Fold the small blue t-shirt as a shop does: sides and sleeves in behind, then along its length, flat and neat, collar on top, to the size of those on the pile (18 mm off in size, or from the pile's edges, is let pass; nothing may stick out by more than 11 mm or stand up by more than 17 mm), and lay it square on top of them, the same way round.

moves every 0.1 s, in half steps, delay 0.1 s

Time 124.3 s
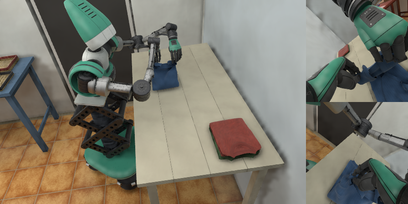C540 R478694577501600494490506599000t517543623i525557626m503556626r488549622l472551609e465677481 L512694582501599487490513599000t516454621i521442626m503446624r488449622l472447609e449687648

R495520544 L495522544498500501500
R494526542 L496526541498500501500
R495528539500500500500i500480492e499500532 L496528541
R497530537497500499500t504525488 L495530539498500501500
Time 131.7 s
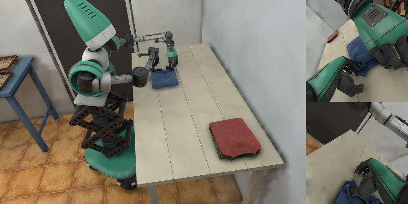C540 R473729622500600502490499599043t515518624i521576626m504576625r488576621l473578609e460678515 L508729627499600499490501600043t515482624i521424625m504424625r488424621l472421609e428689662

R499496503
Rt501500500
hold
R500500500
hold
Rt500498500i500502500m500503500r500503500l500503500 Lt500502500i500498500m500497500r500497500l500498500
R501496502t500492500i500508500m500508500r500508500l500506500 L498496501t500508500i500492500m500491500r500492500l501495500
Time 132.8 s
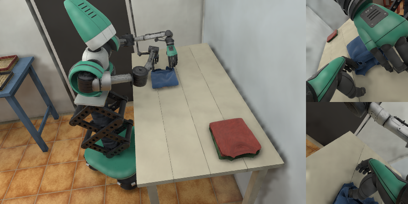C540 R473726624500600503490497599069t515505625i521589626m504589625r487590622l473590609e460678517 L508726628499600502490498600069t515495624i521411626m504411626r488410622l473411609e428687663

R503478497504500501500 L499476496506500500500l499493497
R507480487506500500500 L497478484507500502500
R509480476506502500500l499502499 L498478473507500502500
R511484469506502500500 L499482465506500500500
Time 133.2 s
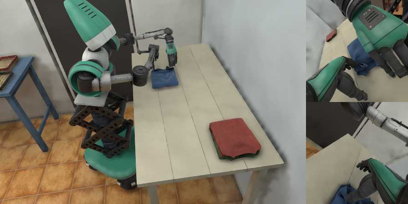C540 R474722623499600507490493599089t515495625i521599626m504599625r487599622l473598606e461676514 L507722627499600506490494599090t515505624i521401626m504401625r488401622l472401605e429686663

R512490465506500500500e512494458 L500488460506500500500
R512498465504498501500e512486458 L500496458
R513504467504500501500e511492461 L500502458504500501500
R511510469e506506465 L498510461
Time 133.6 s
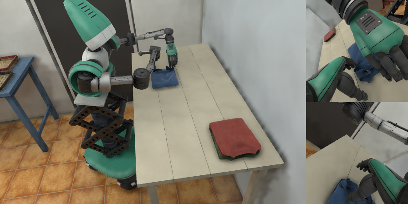C540 R477719616500599511490489599090t515495625i521599626m504599625r487599622l472598606e464675506 L507719620498599511490489599090t515506624i521401626m504401625r488401622l472400605e431686661

R510512472504500501500e503512470 L500512466504500501500
R507516481 L501516477
R503520491503500501500 L500518487
R499520498 L499522496
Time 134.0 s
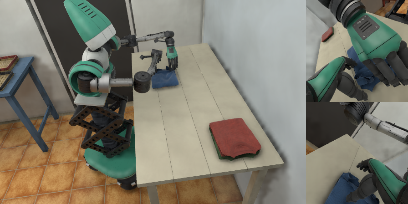C540 R479722611499599514490486599090t515495625i521599626m504599625r487599622l472598606e465677499 L507722613498599514490486599090t515506624i521401626m504401625r488401622l472400605e434688659

R500520500 L498522501
R498518501 L499518503
R498514501 L499512503
L500506500
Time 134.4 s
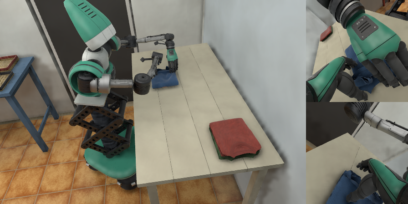C540 R479726611499599515491485598090t515495625i521599626m504599625r487599622l472598606e464679499 L507726613498599513490486599090t515506624i521401626m504401625r488401622l472400605e433690659

hold
hold
hold
R501498504 L499498503
R500500508 L498500507
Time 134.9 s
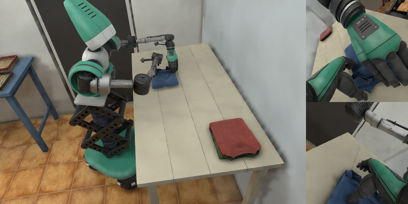C540 R479727611499599514491485598090t515495625i521599626m504599625r487599622l472598606e464680499 L507727613498599513490486599090t515506624i521401626m504401625r488401622l472400605e433690659

R498500513 L498500513
R497502516 L498500520
R498502520 L496500522
R498502521502500499500 L496502522
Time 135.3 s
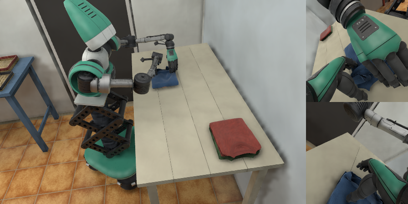C540 R479728614499599514491486598090t515495625i521599626m504599625r487599622l472598606e463680503 L507727616498599513490487599090t515506624i521401626m504401625r488401622l472400605e431689660

R498500521 L496502522
R498500520 L499502523
R498500520503500501500 L499500523
R496502520 L498500521
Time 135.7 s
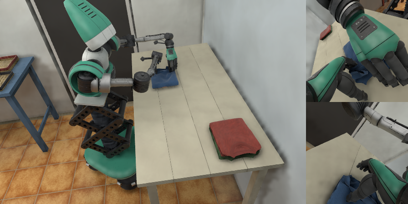C540 R478728618499599515491485598090t515495625i521599626m504599625r487599622l472598606e462681507 L506728620498599513490487599090t515506624i521401626m504401625r488401622l472400605e430688661

R496502520502500499500 L496502522
R495500523502500499500 L496502522
R496500522502500499500 L499502523
R494502521504500499500 L499502523
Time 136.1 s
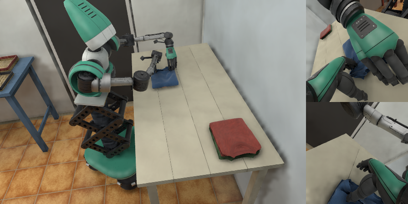C540 R478728622498599517491483598090t515495625i521599626m504599625r487599622l472598606e461681510 L506728624498599513490487599090t515506624i521401626m504401625r488401622l472400605e428687662

R496502520 L498502521
R495502518503500501500 L500502521
R493500517503500501500e496498514 L500502521
R495502516504500501500e497498511 L500502519
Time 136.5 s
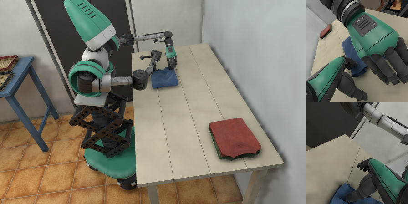C540 R477729627498598518490482598090t515495625i521599626m504599625r487599622l472598606e460682514 L506729629498599513490487599090t515506624i521401626m504401625r488401622l472400605e427687663

R496502514 L499504517
R497504511 L499504517
R496502508502500499500 L500504513
R497502505 L498504507
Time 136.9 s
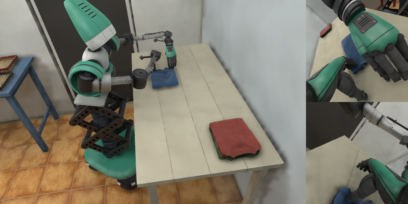C540 R476729630498598520490480597090t515495625i521599626m504599625r487599622l472598606e459682516 L506729633498599513490487599090t515506624i521401626m504401625r488401622l472400605e427686664

R499500503 L499502503
hold
hold
hold
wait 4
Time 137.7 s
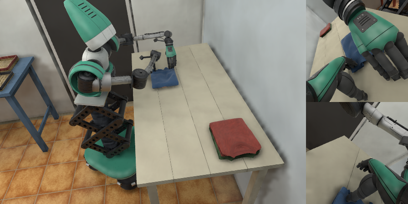C540 R475730630498598521490479597090t515495625i521599626m504599625r487599622l472598606e459682517 L506730634498599513490486599090t515506624i521401626m504401625r488401622l472400605e426686664

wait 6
R499496498 L499500496
R499494498 L500500494
R499492498498500501500 L501500489
R497492499 L501498489
R497492499 L501498489
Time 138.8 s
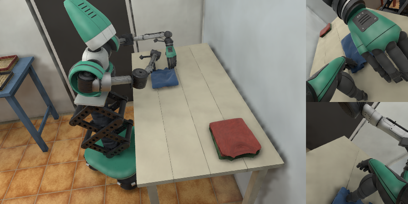C540 R475728630498598520491480597090t515495625i521599626m504599625r487599622l472598606e459682516 L506730633498599513490486599090t515506624i521401626m504401625r488401622l472400605e427686663

R499492498497500499500 L501498491
L500500494
hold
hold
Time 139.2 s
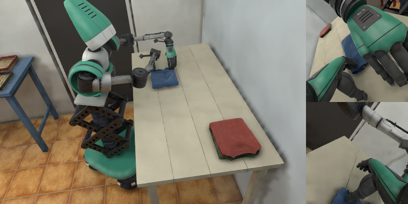C540 R475727630498598519490481598090t515495625i521599626m504599625r487599622l472598606e459680516 L506730631498599513490486599090t515506624i521401626m504401625r488401622l472400605e427687663

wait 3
R498496501t500505500i500496500m500494500r500494500l500494502 L500496500t500494500i500505500m500505500r500505500l500502501
R498494501t500511500i500490500m500489500r500489500l500489503 L500490500t500489500i500510500m500511500r500511500l500507503
R499488498498500501500t500511500i500490500m500488500r500488500l500488503 L500484500498500501500t500488500i500511500m500512500r500512500l500508503
R499486496496500499500t500510499i500491499m500488500r500488500l500489500 L499480498497500499500t500489500i500510500m500512500r500512500l501508503
